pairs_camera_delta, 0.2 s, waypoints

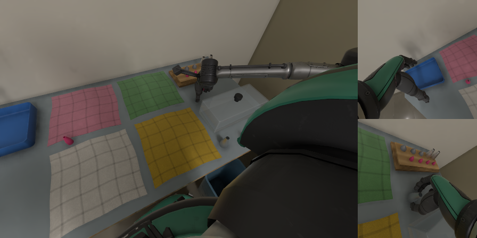R 88 -107 649, -6 59 80, 23 -77 59, 39, tips 14 20 124, 24 74 125, 7 74 126, -10 40 66, -21 39 59. L -499 -49 253, -6 59 80, 58 68 -46, 96, tips 15 12 123, 21 -106 124, 4 -106 125, -13 -107 122, -28 -104 102. Base. Head -36 49. Camera 483, 6 -59 -80

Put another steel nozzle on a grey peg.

R: position x=+0 y=+4 z=+5 rotation rx=+0.0 ry=+0.1 rz=+0.0 grip=-1 thumb thumb_x=+0 thumb_y=+0 thumb_z=+0 index index_x=+0 index_y=+1 index_z=+0 ring ring_x=+0 ring_y=+0 ring_z=+0 little little_x=+0 little_y=+0 little_z=+0 | L: position x=+0 y=+0 z=+0 | base forward=+0 left=+0 turn_left=+0.0
